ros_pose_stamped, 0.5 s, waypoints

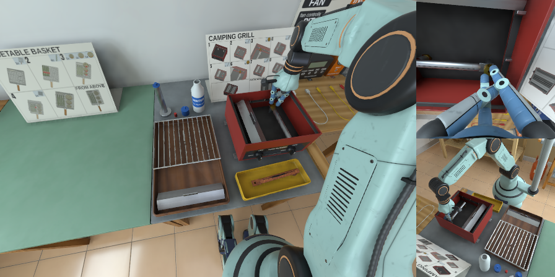R 522 -77 119, 0 0 -100, 96 -28 0, 28, tips 0 34 130, 11 12 155, -15 6 156. Base. Head 0 57. Camera 45 210 576, 54 0 -84, 0 -100 0
pose: {position: {x: 0.5217, y: -0.0768, z: 0.1189}, orientation: {x: -0.801, y: -0.598, z: 0.000, w: 0.001}}
gripper: {position: 0.0278}
thumb: {thumb_x: 0.0000, thumb_y: 0.0337, thumb_z: 0.1298}
index: {index_x: 0.0105, index_y: 0.0116, index_z: 0.1553}
middle: {middle_x: -0.0151, middle_y: 0.0064, middle_z: 0.1556}
base: {forward: 0.0000, left: 0.0000, turn_left: 0.000}
head: {pan: -0.001, tilt: 1.002}

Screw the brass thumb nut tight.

pose: {position: {x: 0.5298, y: -0.0707, z: 0.1138}, orientation: {x: -0.997, y: -0.078, z: 0.003, w: 0.002}}
gripper: {position: 0.0307}
thumb: {thumb_x: 0.0000, thumb_y: 0.0342, thumb_z: 0.1297}
index: {index_x: 0.0158, index_y: 0.0191, index_z: 0.1554}
middle: {middle_x: -0.0146, middle_y: 0.0090, middle_z: 0.1557}
